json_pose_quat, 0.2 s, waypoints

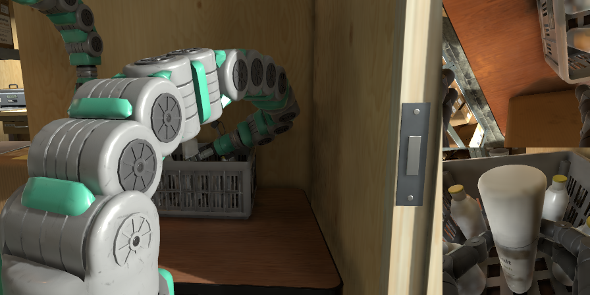R 794 -85 865, 0 91 -41, 100 0 0, 41, tips 0 -29 145, 12 28 146, -12 29 146. L 677 191 983, 0 0 -100, -18 -98 0, 126, tips 0 75 145, 12 -74 147, -12 -74 147. Camera -276 -465 1113, 95 25 -19, 25 -97 -3
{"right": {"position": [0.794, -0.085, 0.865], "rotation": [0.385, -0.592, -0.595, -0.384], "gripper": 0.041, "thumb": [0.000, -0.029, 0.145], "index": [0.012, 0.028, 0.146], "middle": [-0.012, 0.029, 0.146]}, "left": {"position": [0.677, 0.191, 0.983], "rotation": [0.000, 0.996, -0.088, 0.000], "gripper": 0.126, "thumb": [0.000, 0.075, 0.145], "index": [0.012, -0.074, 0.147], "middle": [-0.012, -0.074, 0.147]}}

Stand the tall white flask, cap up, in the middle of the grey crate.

{"right": {"position": [0.794, -0.086, 0.865], "gripper": 0.042, "thumb": [0.000, -0.030, 0.145], "index": [0.012, 0.029, 0.146]}}
